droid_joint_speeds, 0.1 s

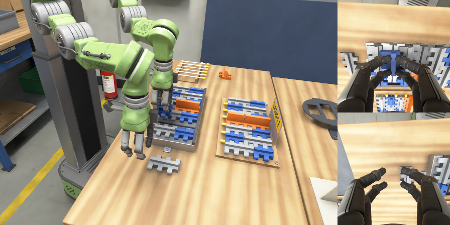R joints 20 23 44 36 133 130 10, 590 -383 971, 0 0 -100, -23 97 0, 32, tips 19 -24 146, 18 24 146, -18 23 146, -18 -24 146. L joints -38 41 16 46 134 128 98, 537 -156 961, 0 1 -100, -27 96 1, 7, tips 19 10 145, 18 -13 145, -18 -12 146, -18 11 146. Torso joints 792. Base. Camera 877 -775 1434, -37 73 -58, 88 47 3

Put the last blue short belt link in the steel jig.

[0.00, 0.00, 0.00, 0.00, 0.00, 0.00, 0.00, 0.75, 0.000, 0.000, 0.000, 0.000, 0.000, 0.000, 0.000, 0.000, 0.000, 0.000, 0.000, 0.000, -0.03, 0.13, -0.19, -0.11, 0.16, -0.27, 0.19, 1.00, 0.000, 0.000, 0.000, 0.000, 0.000, 0.000, 0.000, 0.000, 0.000, 0.000, 0.000, 0.000, 0.000, 0.000, 0.000, 0.00]
